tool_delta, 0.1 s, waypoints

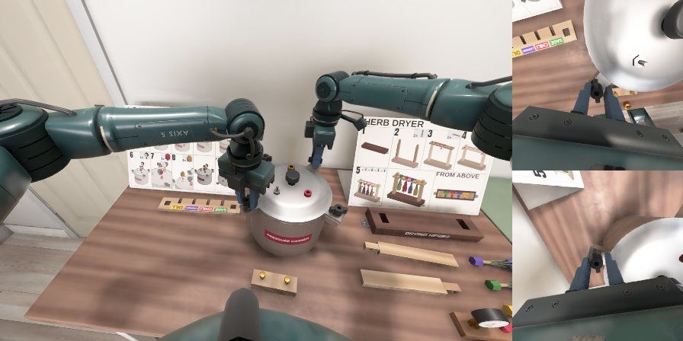R 176 374 485, 0 100 0, -17 0 -99, 27. L -20 375 324, 1 100 1, 86 0 -51, 25. Base. Camera 568, 0 65 76, 100 0 0

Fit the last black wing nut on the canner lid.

R500500500501500420522 L501499500500499421524 B500500500
